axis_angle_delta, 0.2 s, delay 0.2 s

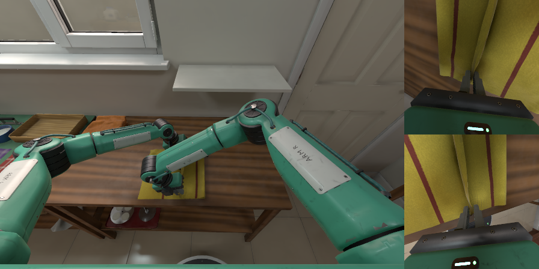R 440 99 27, 6 -33 -94, 1 -94 33, 12. L 649 95 27, 9 -35 -93, -2 94 -35, 8. Base. Head 0 45. Camera 138 2 681, 70 0 -71, 0 -100 0

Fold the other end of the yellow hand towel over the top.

right position: 0.0 -0.1 0.0; rotation: -0.47 0.52 -0.71 0.1; gripper: 2.0
left position: 0.0 -0.2 0.0; rotation: -0.12 -0.66 0.74 0.3; gripper: 2.0
base: 0.0 0.0 0.0
